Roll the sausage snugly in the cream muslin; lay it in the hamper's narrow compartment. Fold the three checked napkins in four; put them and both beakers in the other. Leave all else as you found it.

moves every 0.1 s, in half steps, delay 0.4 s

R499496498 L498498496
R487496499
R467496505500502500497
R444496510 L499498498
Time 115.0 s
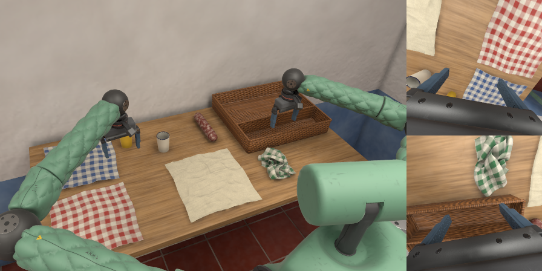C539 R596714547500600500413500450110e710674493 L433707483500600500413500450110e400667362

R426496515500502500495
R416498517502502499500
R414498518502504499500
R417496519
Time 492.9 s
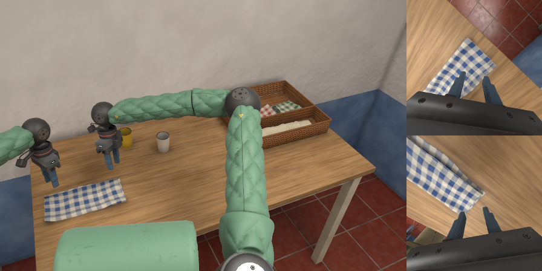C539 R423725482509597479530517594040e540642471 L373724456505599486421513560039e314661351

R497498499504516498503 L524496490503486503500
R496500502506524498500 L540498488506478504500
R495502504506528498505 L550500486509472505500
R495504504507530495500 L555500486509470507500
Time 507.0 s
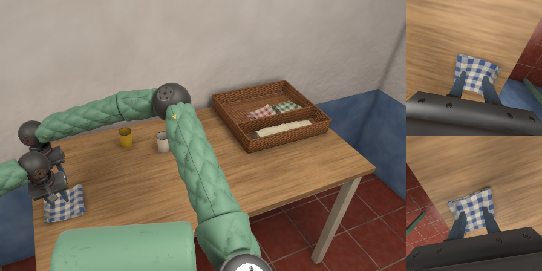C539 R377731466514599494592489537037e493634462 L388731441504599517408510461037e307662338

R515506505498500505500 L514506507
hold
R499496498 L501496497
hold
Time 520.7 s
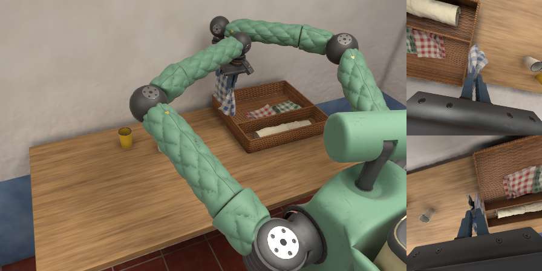C539 R528683595505599487592500540010e641624549 L539683571492599515409499459008e469636460

B501490500
hold
hold
hold
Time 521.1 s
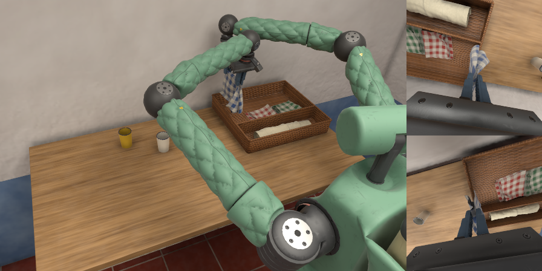C539 R536683601505599487592500540010e648624554 L547683577492599515409499459008e477636465

hold
hold
hold
hold
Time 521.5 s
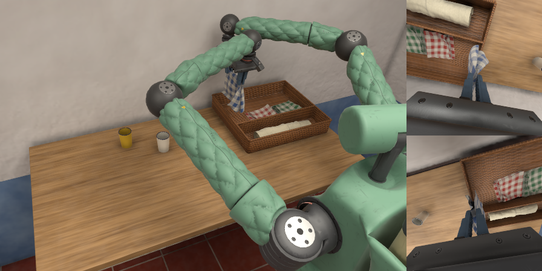C539 R536683601506599487592500540010e649624555 L547683577493599516409500459008e478636466

hold
hold
R500496496
hold
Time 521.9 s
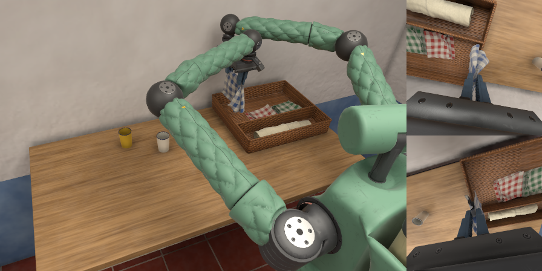C539 R536683601505599487592500540010e650624555 L548683577492599515409499459008e478636466

hold
hold
hold
hold
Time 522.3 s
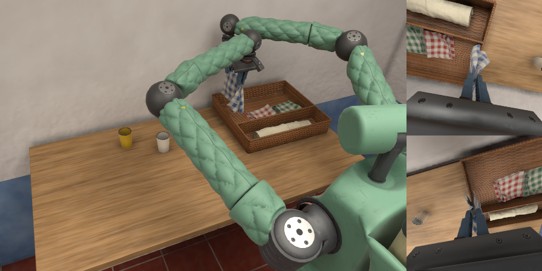C539 R536683601505599487592500540010e650624555 L548683577492599515409500459008e478636466

hold
hold
hold
hold
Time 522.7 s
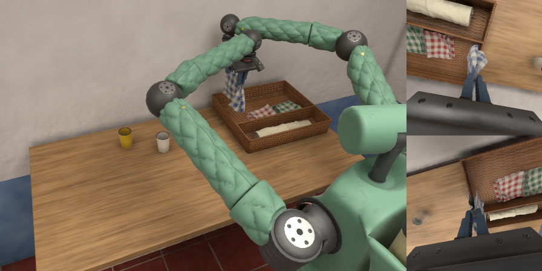C539 R536683601505599487592500540010e650624555 L548683577492599515409499459008e478636466

hold
hold
hold
hold
